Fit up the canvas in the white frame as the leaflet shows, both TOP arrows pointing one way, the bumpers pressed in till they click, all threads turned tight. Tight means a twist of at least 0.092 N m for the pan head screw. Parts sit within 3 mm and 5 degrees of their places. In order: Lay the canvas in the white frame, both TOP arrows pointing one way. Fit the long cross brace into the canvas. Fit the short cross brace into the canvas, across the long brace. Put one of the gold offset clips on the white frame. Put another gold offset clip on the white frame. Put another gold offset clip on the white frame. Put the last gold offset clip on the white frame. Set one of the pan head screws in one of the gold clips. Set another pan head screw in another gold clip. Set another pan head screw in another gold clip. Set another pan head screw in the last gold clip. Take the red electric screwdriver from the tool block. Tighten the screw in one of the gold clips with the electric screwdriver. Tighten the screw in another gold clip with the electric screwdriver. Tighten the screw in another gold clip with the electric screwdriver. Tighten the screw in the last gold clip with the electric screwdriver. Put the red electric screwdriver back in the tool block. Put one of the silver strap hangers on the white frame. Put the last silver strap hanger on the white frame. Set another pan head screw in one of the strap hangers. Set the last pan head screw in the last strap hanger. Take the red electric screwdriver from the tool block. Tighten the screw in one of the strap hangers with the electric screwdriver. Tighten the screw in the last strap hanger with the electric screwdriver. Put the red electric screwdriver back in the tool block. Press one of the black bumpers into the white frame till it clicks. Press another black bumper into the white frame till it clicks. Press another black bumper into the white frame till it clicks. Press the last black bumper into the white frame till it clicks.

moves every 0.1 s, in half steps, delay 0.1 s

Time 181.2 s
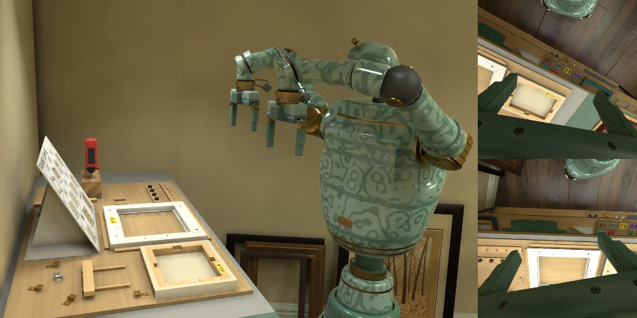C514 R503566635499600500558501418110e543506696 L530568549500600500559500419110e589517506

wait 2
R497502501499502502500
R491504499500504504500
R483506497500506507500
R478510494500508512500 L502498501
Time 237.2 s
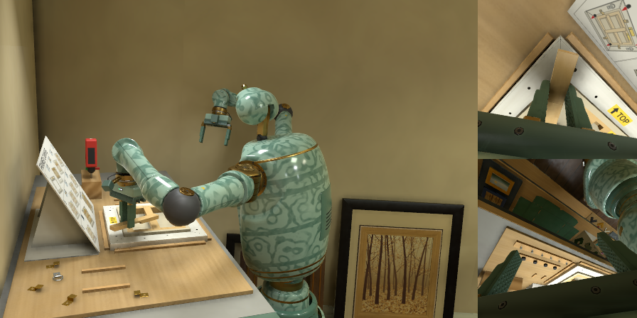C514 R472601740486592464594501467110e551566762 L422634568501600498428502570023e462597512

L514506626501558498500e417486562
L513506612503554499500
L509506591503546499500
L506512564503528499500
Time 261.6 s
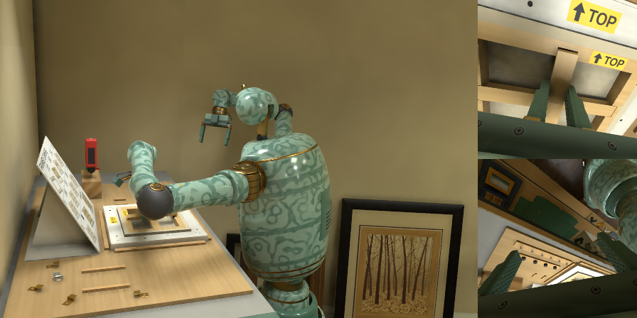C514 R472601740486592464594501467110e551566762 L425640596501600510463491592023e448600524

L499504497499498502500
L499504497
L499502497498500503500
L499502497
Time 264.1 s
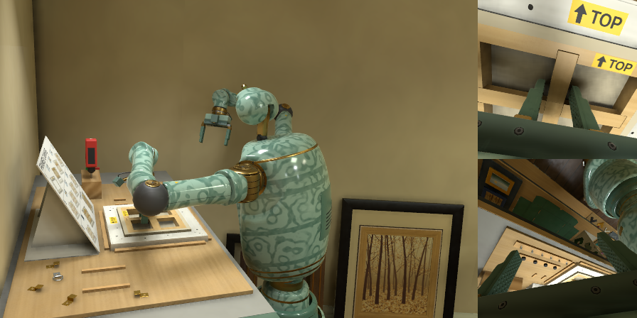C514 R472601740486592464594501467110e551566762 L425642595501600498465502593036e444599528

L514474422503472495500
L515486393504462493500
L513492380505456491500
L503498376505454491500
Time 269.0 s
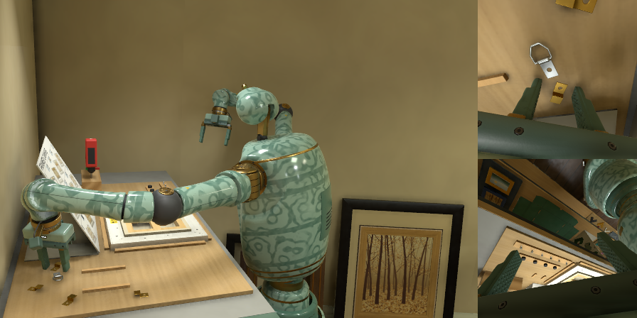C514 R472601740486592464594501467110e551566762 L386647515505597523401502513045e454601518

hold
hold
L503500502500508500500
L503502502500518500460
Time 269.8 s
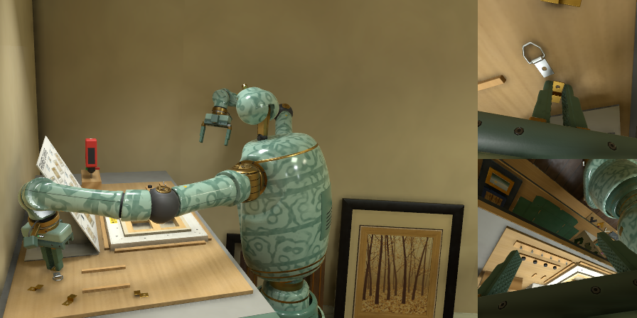C514 R472601740486592464594501467110e551566762 L386647516507597523402502522015e452600520

L503474499
L508448498
L536444494
L568456491500502500500
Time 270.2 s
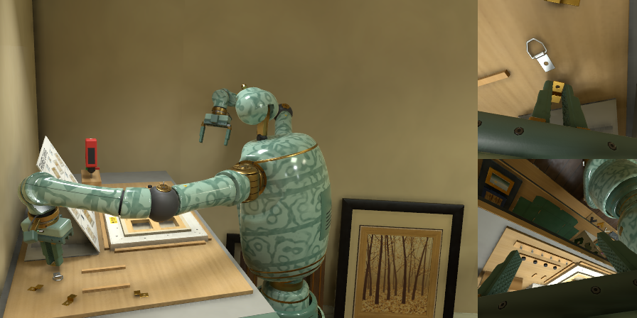C514 R472601740486592464594501467110e551566762 L387640516506597523402501521015e455598517

L595470500502510501500
L608482522503520499500
L596488561502534497500
L573490597502546497500
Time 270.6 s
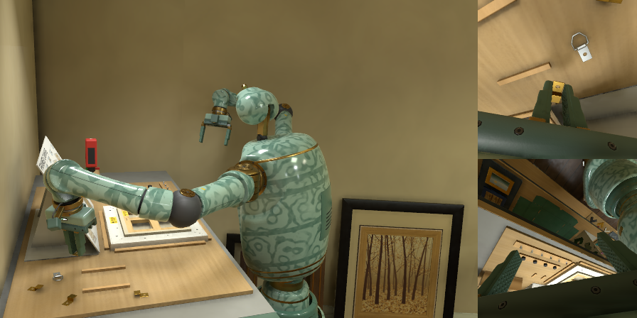C514 R472601740486592464594501467110e551566762 L403635516507597522404500528015e470598508

L540494621501554498500
L515496627501558498500
L501498624502556497500
L495498615501548498500
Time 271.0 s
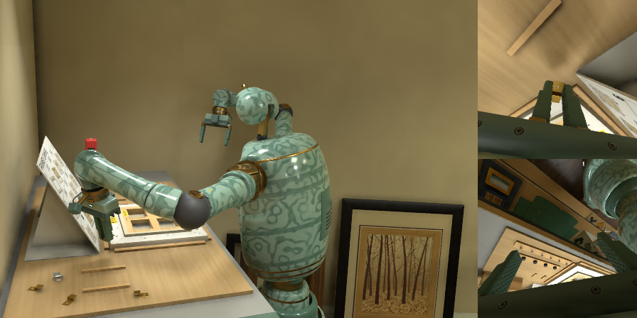C514 R472601740486592464594501467110e551566762 L413634539515597518421501561015e471598507

L493496610503544499500
L493496603502544501500e435492543
L495498599500546500500
L493500591500544500500
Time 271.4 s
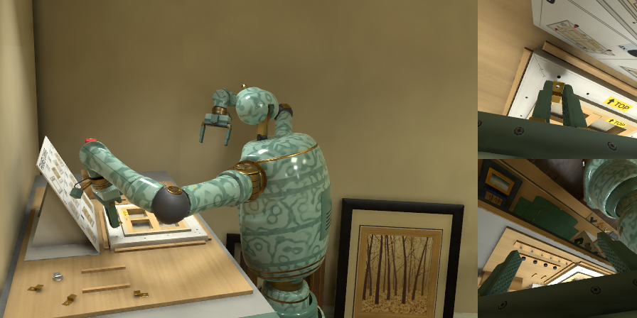C514 R472601740486592464594501467110e551566762 L412633562521597512446502584015e457598515

L494508569502528501500
L498514543502510501500
L500510519
hold
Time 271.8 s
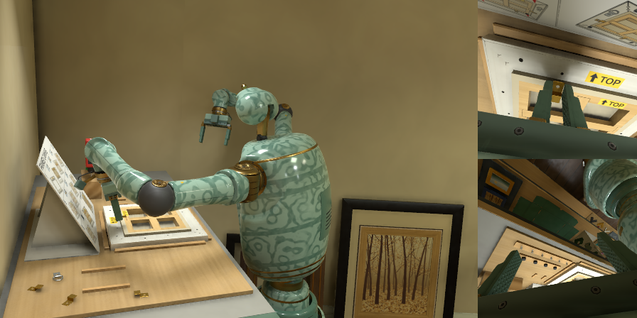C514 R472601740486592464594501467110e551566762 L411635577523597507464502593015e448598523

hold
hold
L497514498
L495526497
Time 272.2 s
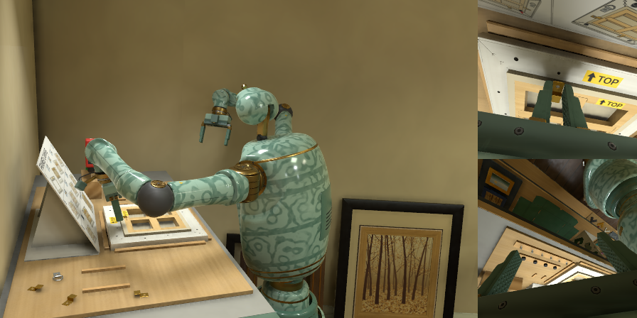C514 R472601740486592464594501467110e551566762 L410636577523597507464501593015e448598524

L495528497
L498522499
L500514500
L500510500
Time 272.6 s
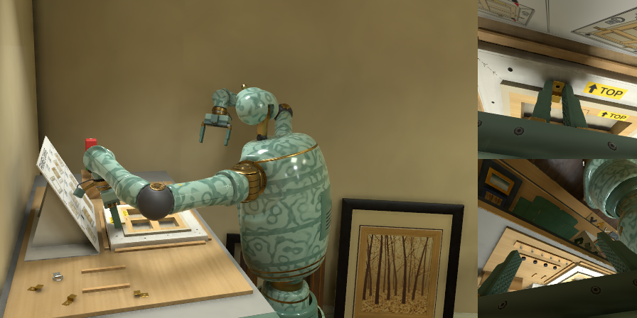C514 R472601740486592464594501467110e551566762 L410642577523597507464502593015e448600524

hold
L501504498500500500510
L501504498500500500508
hold
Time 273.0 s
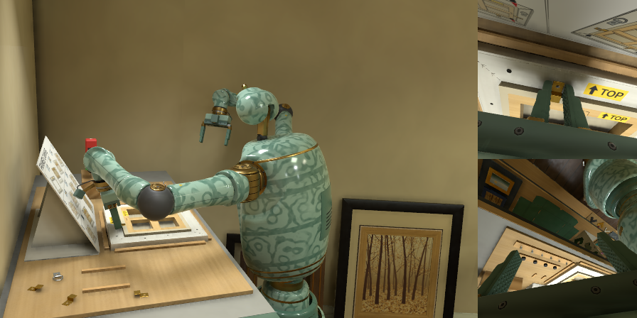C514 R472601740486592464594501467110e551566762 L410642577523597508464501593025e448600524

hold
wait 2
L500500500501502498500
L500498500501504498500
L500500500
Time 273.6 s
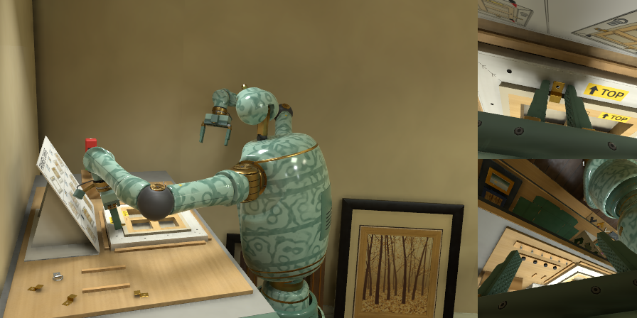C514 R472601740486592464594501467110e551566762 L410642577524597508465501594023e448600524

L502502501
hold
hold
L500502500500500500477
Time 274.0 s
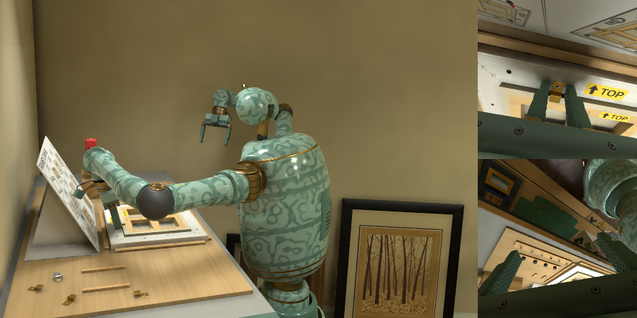C514 R472601740486592464594501467110e551566762 L410642577524597507466501594023e448600524

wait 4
L501500498
L501498498
L501496498500498500500
L501498498500496500500
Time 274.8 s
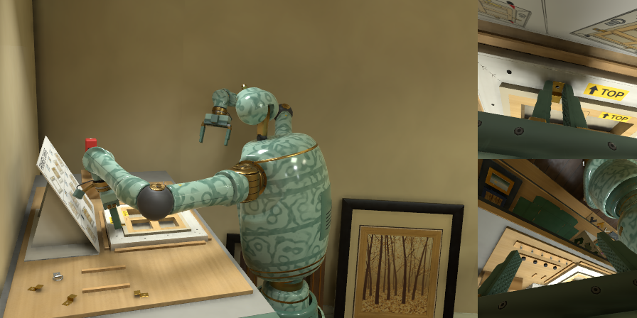C514 R472601740486592464594501467110e551566762 L409642577524597507466501594015e448600524

L501500498
L501502498
L500502500
L500502500500500500510
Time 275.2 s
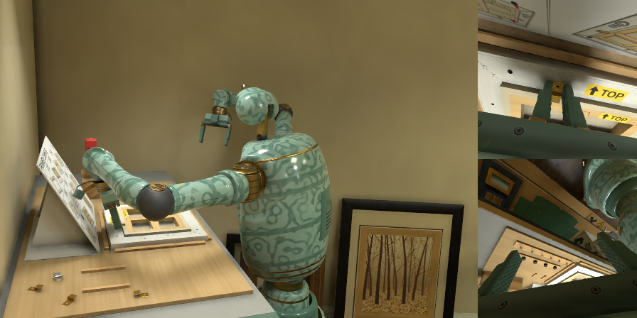C514 R472601740486592464594501467110e551566762 L410642577524597508464501593015e448600523

L500502500500500500508
hold
hold
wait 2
L501488498
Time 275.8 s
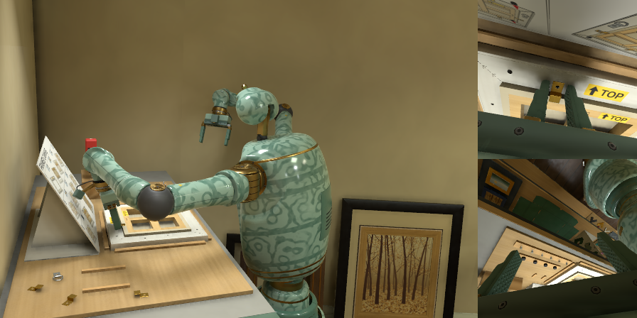C514 R472601740486592464594501467110e551566762 L409642577524597508464501593023e448600524

L502474497
L502468485
L502472469499498502511
L503478448498486503500
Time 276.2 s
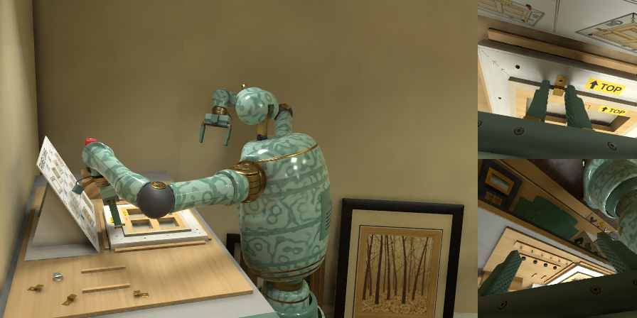C514 R472601740486592464594501467110e551566762 L410636574523597508464501593026e449598522

L503484432497474505500
L502486418496468507500
L503486409495466509500
L504488403495466509500
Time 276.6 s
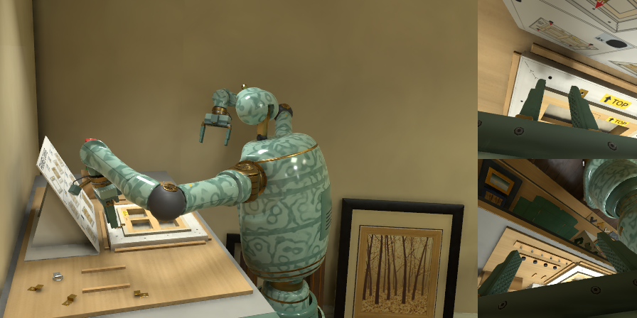C514 R472601740486592464594501467110e551566762 L410633560518598510447501585034e456598516

L505492396493466508500
L505494394491466507500
L504496391491464507500
L504502391492464505500
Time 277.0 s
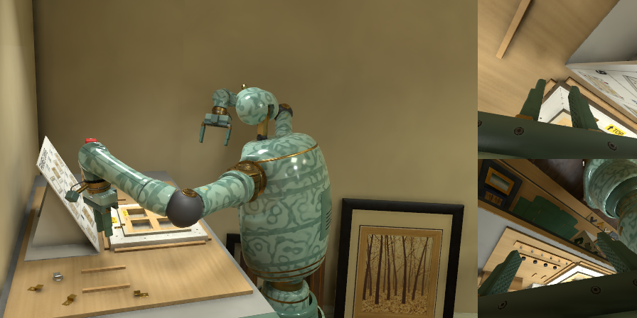C514 R472601740486592464594501467110e551566762 L410632535509599508425501566034e471598507

L504506386492464505500
L504510379490462506500
L505514370487460506500
L502516367488462505500
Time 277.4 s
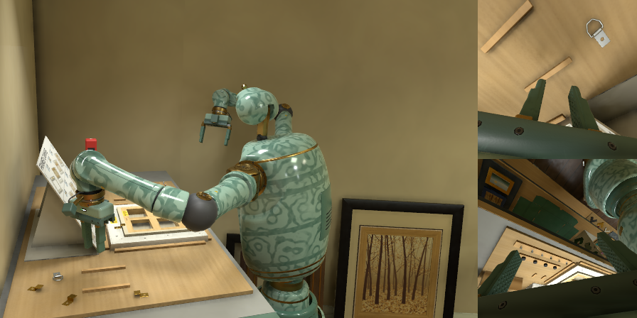C514 R472601740486592464594501467110e551566762 L411633513504600505411502546034e477598505

L499516367491468504500
L493514375494482503500
L487512392
L487510416497500501500
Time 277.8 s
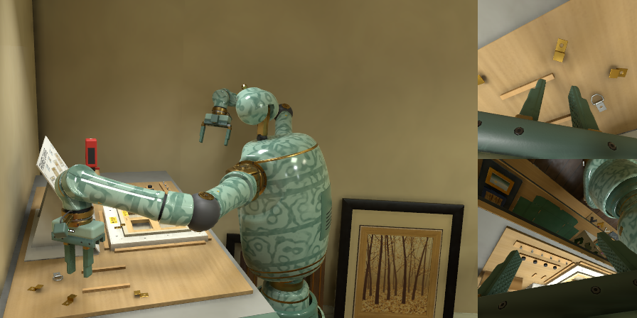C514 R472601740486592464594501467110e551566762 L410637484501600501404501529034e477598505

L490508446
L496504472
L496500491
hold
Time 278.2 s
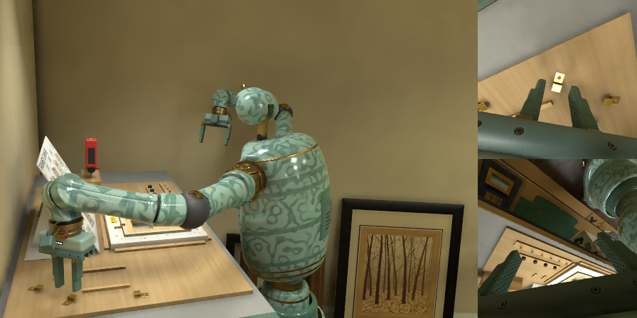C514 R472601740486592464594501467110e551566762 L409638476501600500404501529034e472598507

hold
hold
hold
L499522502500504500500
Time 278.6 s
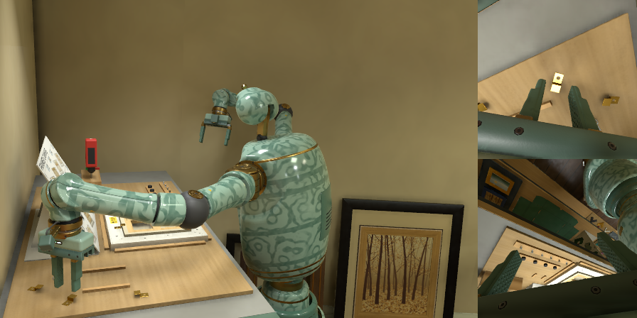C514 R472601740486592464594501467110e551566762 L409638476501600499404501529034e472598507

L498542503500508500500
L499544502
L500534500
L502522501
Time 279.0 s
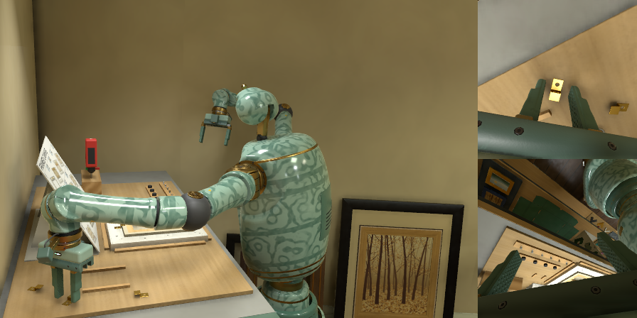C514 R472601740486592464594501467110e551566762 L409645477502600499405502532034e473599506

L502512501
hold
hold
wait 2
L500502500500500500466
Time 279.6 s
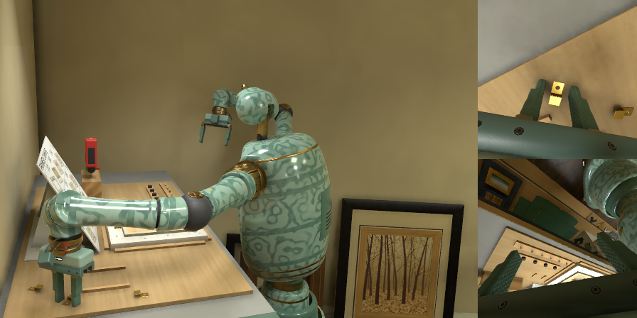C514 R472601740486592464594501467110e551566762 L409647477501600499405502532034e474599506

hold
hold
hold
L500498500
L501484510
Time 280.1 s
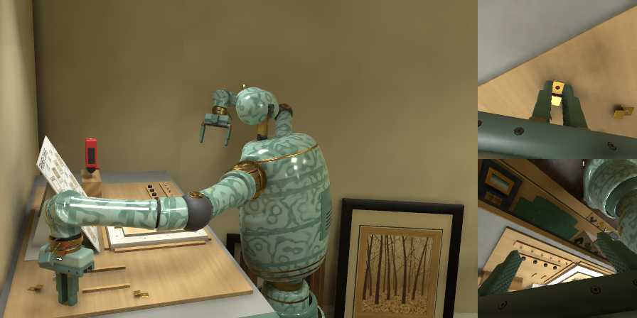C514 R472601740486592464594501467110e551566762 L409647477502600499405502532015e474599506

L504468525500504500500
L508464558500524500500
L510472589500544500500
L512480614503558499500
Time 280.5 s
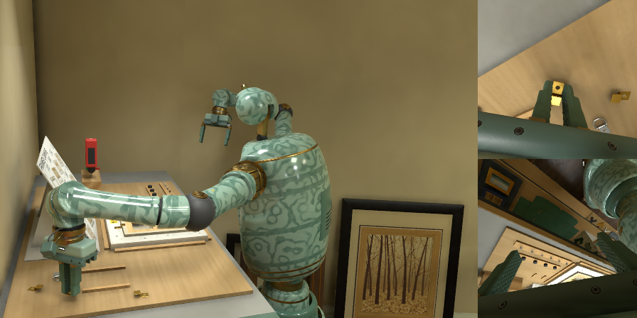C514 R472601740486592464594501467110e551566762 L409643483501600499408502539015e477598505

L514482629503562499500
L517482636503562499500
L516482637501562498500
L515482636503562499500e479506504
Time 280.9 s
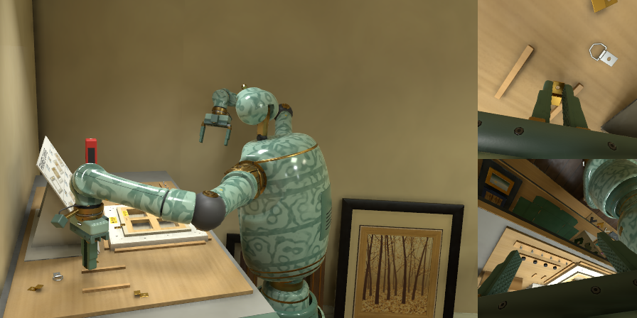C514 R472601740486592464594501467110e551566762 L412638512500600498436502577015e482597503

L515484636503562499500e469510509
L515482636503562499500
L515484636502562497500
L515488636501562498500
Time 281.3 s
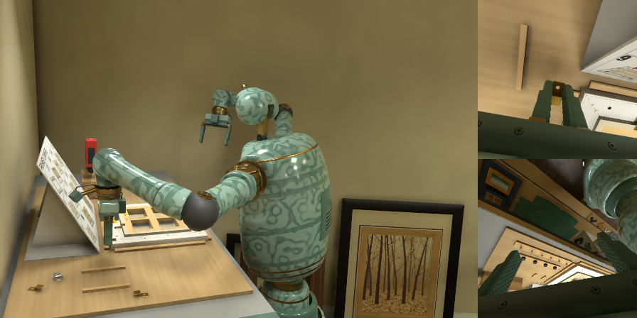C514 R472601740486592464594501467110e551566762 L415635537500600499471501596015e477598505

L515492636501562498500
L515494639501562498500
L514494638503562499500
L515496636503562499500e414498567
